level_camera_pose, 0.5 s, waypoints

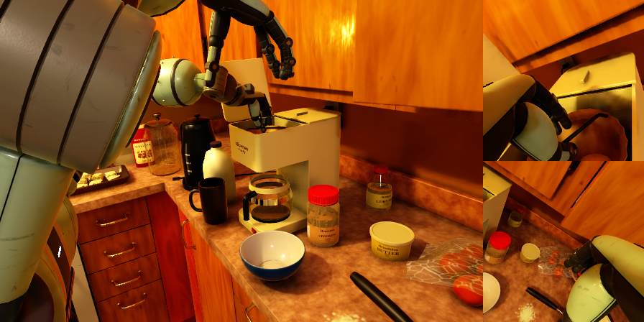R 4 39 508, 0 100 0, 92 0 39, 96, tips 15 -12 123, 21 106 124, 4 106 125, -13 107 122. L 52 214 913, 31 93 21, -44 34 -83, 18, tips 15 -30 124, 21 -64 125, 4 -64 125, -12 -63 122. Camera 547, -3 33 94, 100 8 0
R501510377500600500592500539096t500500500i500500500m500500500r500500500 L513554478531593521456534417018t500500500i500500500m500500500r500500500

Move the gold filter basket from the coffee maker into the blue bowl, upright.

L513555478531593521456534417005t500494500i500506500m500507500r500505500
